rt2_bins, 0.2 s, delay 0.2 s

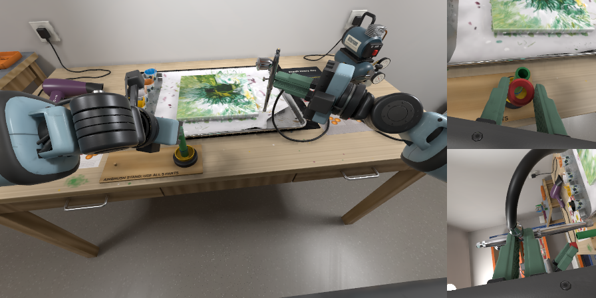R 580 -169 1026, 60 80 2, 0 2 -100, 8. L 558 87 920, 67 -22 -71, -31 -95 0, 31. Base. Head -6 49. Camera 212 -8 1240, 65 -6 -76, -10 -100 0

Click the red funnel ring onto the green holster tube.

0 128 128 128 128 128 128 255 141 124 126 134 145 128 255 128 128 128 128 128
